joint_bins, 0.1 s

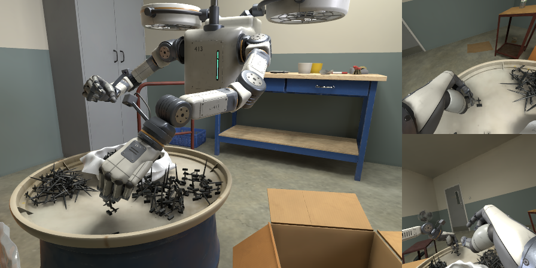R joints -12 62 -8 119 -158 -12 -99, 442 -152 882, 42 86 -31, 78 -17 60, 14, tips 15 26 124, 15 67 125, 6 43 74, -10 40 66, -22 39 60. L joints 61 12 -52 41 58 -45 24, 648 57 705, -2 -42 -91, -100 0 2, 0, tips 15 -39 124, 16 -55 125, 6 -44 69, -10 -41 61, -21 -40 56. Torso joints 427. Camera 999 457 972, -85 -45 -26, -47 88 1

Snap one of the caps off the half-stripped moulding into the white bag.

128 128 128 128 128 128 128 36 128 128 128 128 128 128 128 128 128 128 128 128 128 128 128 131 135 125 139 137 118 140 0 128 128 128 128 128 128 128 128 128 128 127 127 128 128 128 128
